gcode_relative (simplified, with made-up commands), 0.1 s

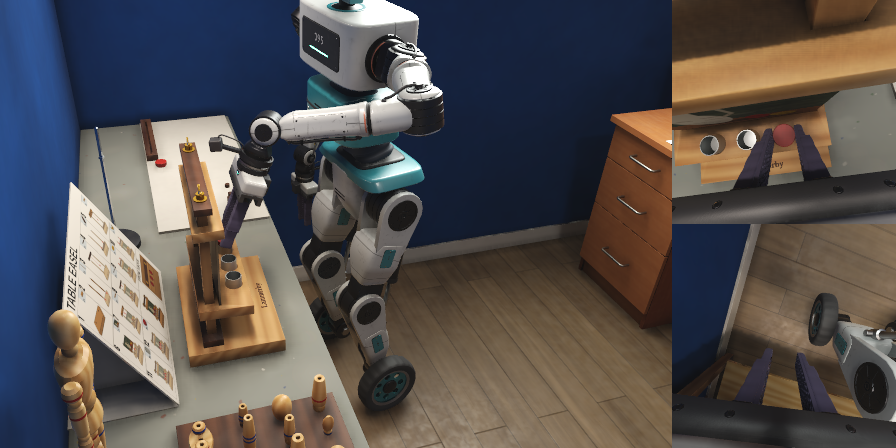R 20 -341 467, 0 0 -100, 0 100 0, 36. L 546 348 958, 37 -8 -93, -21 -98 0, 32. Base. Camera 906 1456 1728, -42 -73 -54, -88 48 3

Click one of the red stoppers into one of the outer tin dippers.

T2 G91 G1 X0.0 Y0.0 Z0.0 A0.0 B0.0 C0.0 S45.2
